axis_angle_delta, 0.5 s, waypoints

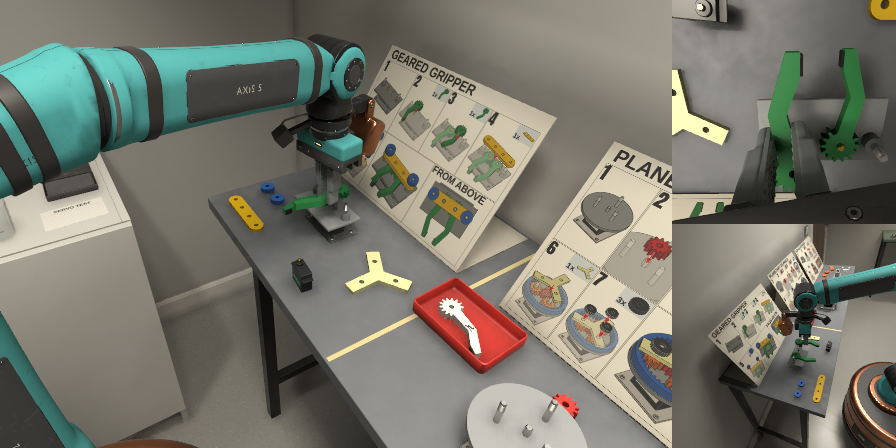R 580 96 107, 0 -1 -100, -5 100 -1, 13. Camera 123 -422 568, 54 58 -61, 75 -66 3

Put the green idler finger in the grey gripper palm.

position: 0.4 1.3 -2.1; rotation: 0.98 -0.21 -0.04 0.5; gripper: 0.7
